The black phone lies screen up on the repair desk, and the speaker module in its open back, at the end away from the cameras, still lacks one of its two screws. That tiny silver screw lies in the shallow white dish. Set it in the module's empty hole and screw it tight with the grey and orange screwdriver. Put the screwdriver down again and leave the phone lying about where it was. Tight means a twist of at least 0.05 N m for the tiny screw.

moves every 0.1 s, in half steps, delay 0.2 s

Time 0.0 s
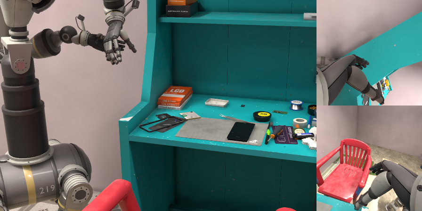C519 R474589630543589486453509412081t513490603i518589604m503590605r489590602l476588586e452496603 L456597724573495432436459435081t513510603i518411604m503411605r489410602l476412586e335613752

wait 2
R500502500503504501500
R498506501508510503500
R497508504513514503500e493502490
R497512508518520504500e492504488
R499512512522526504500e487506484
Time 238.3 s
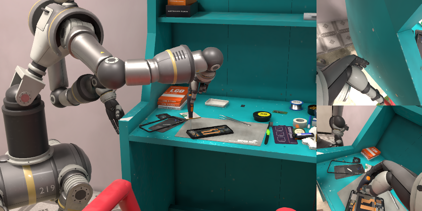C519 R528631636477597501498498600014t513525605i521552606m506550605r491537547l482535543e466595596 L464668675525541412469418453081t513510603i518411604m503411605r489410602l476412586e391663750

hold
hold
R499500498
hold
hold
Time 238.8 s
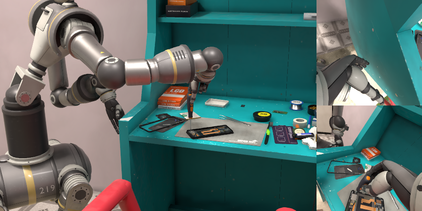C519 R528631636477597501498498600014t514525605i521552606m506550605r491537547l482535543e466595596 L464668675525541412469418453081t513510603i518411604m503411605r489410602l476412586e391663750

hold
hold
R500502500
hold
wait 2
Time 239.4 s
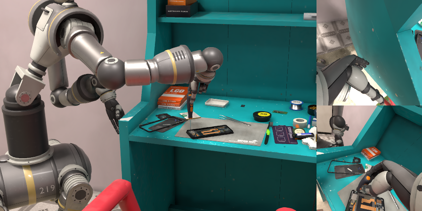C519 R528631636477597501498498600014t514525605i521552606m506550605r491537547l482535543e466595596 L464668675525541412469418453081t513510603i518411604m503411605r489410602l476412586e391663750

R502500499
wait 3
R501500502
hold
hold
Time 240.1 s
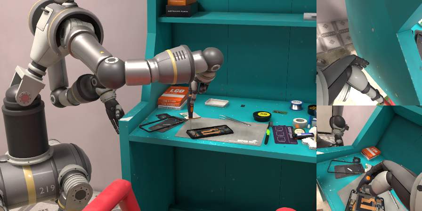C519 R528631636477597501498498600014t514525605i521552606m506550605r491537547l482535543e466595596 L464668675525541412469418453081t513510603i518411604m503411605r489410602l476412586e391663750

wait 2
R500502500
R500506500
R500510500
Rt501511497
hold
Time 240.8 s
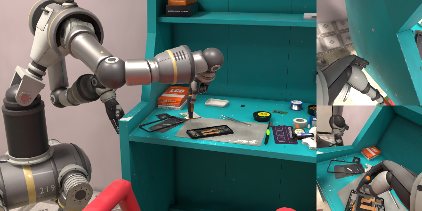C519 R528632636477597502498498600014t514525605i521552606m506550605r491537547l482535543e466594596 L464668675525541412469418453081t513510603i518411604m503411605r489410602l476412586e391663750

hold
R499500498
R499496498
R500496500
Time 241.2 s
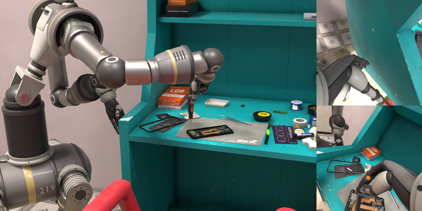C519 R528632636477597502498498600014t513525605i521552606m506550605r491537547l482535543e466594596 L464668675525541412469418453081t513510603i518411604m503411605r489410602l476412586e391663750

hold
hold
hold
R498500501
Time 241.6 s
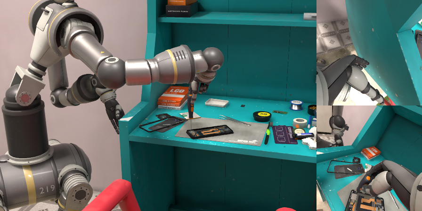C519 R528631636477597501498498600014t513525605i521552606m506550605r491537547l482535543e466594596 L464668675525541412469418453081t513510603i518411604m503411605r489410602l476412586e391663750

R497500499
R497500499
hold
Rt504511497
hold
